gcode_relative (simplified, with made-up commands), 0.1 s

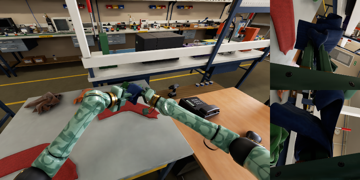R 649 -55 955, 70 71 4, -31 26 91, 4. L 593 -18 957, 63 -63 -46, 32 -33 89, 7. Base. Head -6 38. Camera 179 -9 1320, 78 -8 -61, -10 -99 0

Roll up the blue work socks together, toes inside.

T1 G91 G1 X-0.4 Y-0.4 Z0.3 A4.5 B4.6 C0.0 S4.4
T2 G91 G1 X0.2 Y-0.4 Z0.4 A0.0 B0.0 C0.0 S8.0
